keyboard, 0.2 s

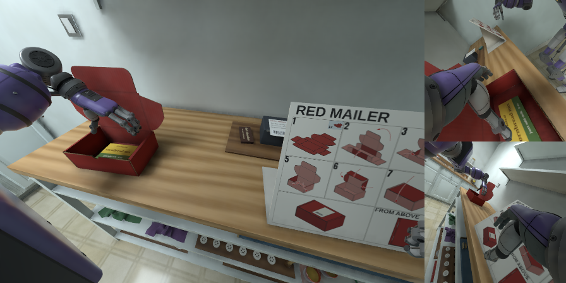R 324 269 32, -35 87 35, -63 -50 60, 67, tips 15 6 124, 21 88 126, 4 88 125, -13 88 121. L -318 276 372, 6 100 0, -99 6 11, 96, tips 15 27 115, 21 -119 117, 4 -119 117, -12 -119 114. Base. Head 26 40. Camera 395, 0 64 77, 100 0 0

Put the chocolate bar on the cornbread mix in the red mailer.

R> x1 L> d44 r5 s18 q4 l2 thumb 0 -4 3 index 0 1 1 middle 0 2 2 ring 0 2 2
